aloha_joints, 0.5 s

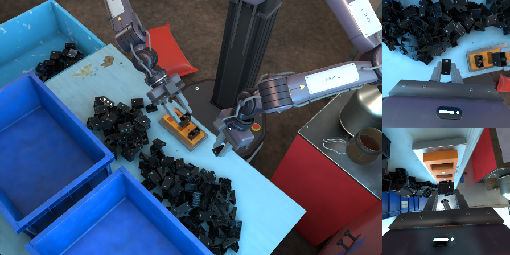R joints 48 35 -88 95 -23 1 44, 418 82 81, 9 81 -58, -99 12 0, 41. L joints 27 63 -45 112 -62 -30 -89, 455 252 104, 32 -14 -94, -40 -91 0, 22. Torso joints 769. Base. Camera 950 458 1043, -45 -29 -85, -61 79 6
[0.464, 1.103, -0.779, 1.951, -1.082, -0.531, -1.548, 0.20, 0.832, 0.619, -1.532, 1.653, -0.410, 0.022, 0.766, 0.37, 0.769, 0.000, 0.000, 0.000]

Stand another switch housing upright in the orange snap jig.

[0.464, 1.103, -0.779, 1.950, -1.082, -0.531, -1.548, 0.00, 0.815, 0.586, -1.544, 1.597, -0.405, 0.002, 0.752, 0.28, 0.769, 0.000, 0.000, 0.000]
